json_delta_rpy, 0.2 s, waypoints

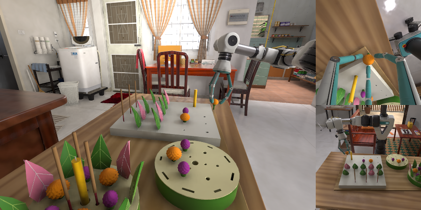R 389 -377 837, 12 21 -97, -50 86 12, 42, tips 0 -27 200, 24 14 200, -24 13 200. Camera 490 442 1105, 22 -91 -35, -97 -23 0

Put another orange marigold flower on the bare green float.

{"arm": {"position": {"x": 0.0, "y": 0.3, "z": -2.1}, "grip": 0.19, "thumb": {"thumb_x": 0.0, "thumb_y": 6.0, "thumb_z": 0.0}, "index": {"index_x": -5.0, "index_y": -3.0, "index_z": 0.0}, "middle": {"middle_x": 5.0, "middle_y": -3.0, "middle_z": 0.0}}}
